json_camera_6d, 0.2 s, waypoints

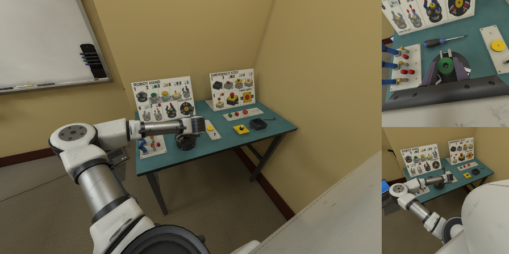R -31 9 719, -25 7 97, 94 -21 25, 39. Base. Head -26 41. Camera 1452, 0 -76 -65
{"arm": {"position": [-0.031, 0.009, 0.719], "rotation": [-0.224, -0.975, 0.009, 0.943, -0.214, 0.254], "gripper": 0.039}, "base": [0.000, 0.000, 0.000], "head": [-0.451, 0.711]}

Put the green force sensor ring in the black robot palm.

{"arm": {"position": [-0.031, 0.014, 0.722], "rotation": [-0.223, -0.975, 0.009, 0.943, -0.214, 0.254], "gripper": 0.029}, "base": [0.000, 0.000, 0.000], "head": [-0.448, 0.712]}
